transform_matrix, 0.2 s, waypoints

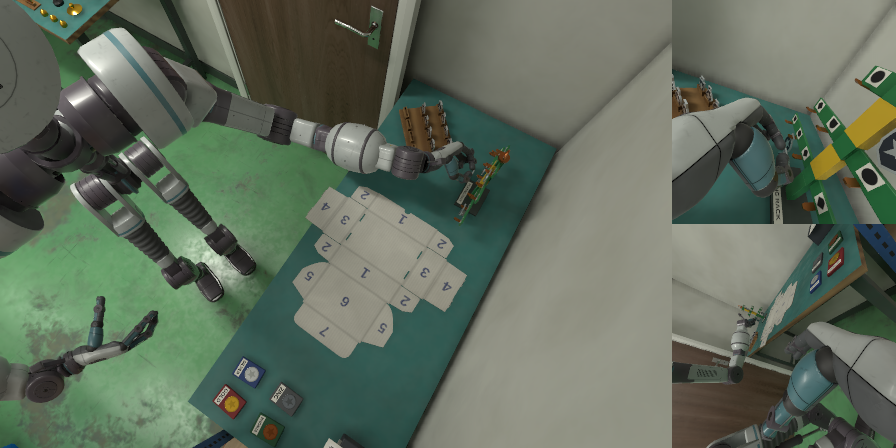R 236 -210 84, -56 83 -3, 81 53 -26, 119, tips 21 -14 152, 30 130 154, 6 130 155. L 595 841 76, 77 33 -55, 41 -91 4, 1, tips 24 -43 133, 27 -72 136, 9 -56 78. Base. Camera 739 139 1183, -26 22 -94, 67 75 0
right matrix: 0.202 0.807 -0.555 0.236 0.167 0.530 0.831 -0.210 0.965 -0.260 -0.027 0.084; gripper: 0.119; thumb: 0.021 -0.014 0.152; index: 0.030 0.130 0.154; middle: 0.006 0.130 0.155
left matrix: 0.486 0.415 0.770 0.595 0.259 -0.909 0.327 0.841 0.835 0.040 -0.549 0.076; gripper: 0.001; thumb: 0.024 -0.043 0.133; index: 0.027 -0.072 0.136; middle: 0.009 -0.056 0.078
base: 0.000 0.000 0.000

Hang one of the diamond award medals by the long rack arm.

right matrix: 0.202 0.807 -0.555 0.236 0.166 0.530 0.831 -0.210 0.965 -0.260 -0.027 0.084
left matrix: 0.485 0.415 0.770 0.597 0.258 -0.909 0.327 0.843 0.836 0.040 -0.548 0.076; gripper: 0.000; thumb: 0.025 -0.049 0.131; index: 0.028 -0.067 0.133; middle: 0.009 -0.056 0.079
